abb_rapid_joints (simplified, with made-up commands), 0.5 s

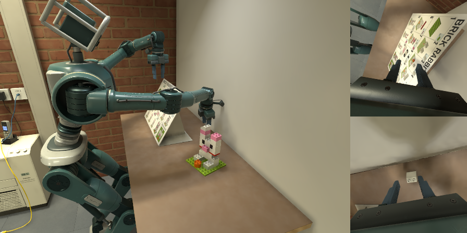R joints 84 5 -92 43 -88 67 -142, 640 -17 820, 18 23 -96, 1 -97 -23, 49. L joints 120 41 -92 103 -63 102 -9, 406 163 1076, 0 0 -100, 96 28 0, 40. Torso joints 314. Base. Camera 163 -903 1287, 28 88 -39, 95 -31 0
T_ROB_R: MoveAbsJ [83.7,4.8,-92.2,43.4,-88.3,67.4,-141.7], v10, fine, tool0;
T_ROB_R: g_MoveTo 48.7;
T_ROB_L: MoveAbsJ [120.0,40.9,-91.6,102.8,-63.5,102.5,-9.2], v10, fine, tool0;
T_ROB_L: g_MoveTo 40.3;
Set_torso [313.8];
Set_base [0.0,0.0,0.0];

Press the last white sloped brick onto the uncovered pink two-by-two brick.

T_ROB_R: MoveAbsJ [80.6,3.1,-92.9,39.9,-89.2,64.4,-142.3], v80, fine, tool0;
